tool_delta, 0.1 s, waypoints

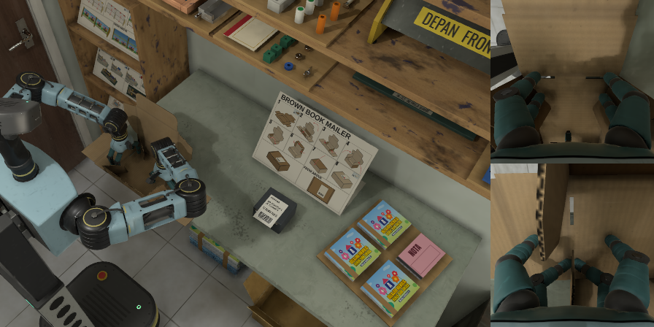R -237 1525 974, -2 100 -3, -80 0 60, 92, tips 20 -53 131, 19 55 132, -19 7 126, -19 -7 125. L -408 1511 1089, 0 100 0, 60 0 80, 89, tips 18 53 131, 19 -53 131, -19 -53 131, -19 52 131. Base. Camera 1541, 3 82 58, 100 -4 0

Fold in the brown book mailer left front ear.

R500499506501500500486t500504501i500490502m500488494r500512493 L499500500499499500499t500500500i500500500m500500500r500502501 B500500500
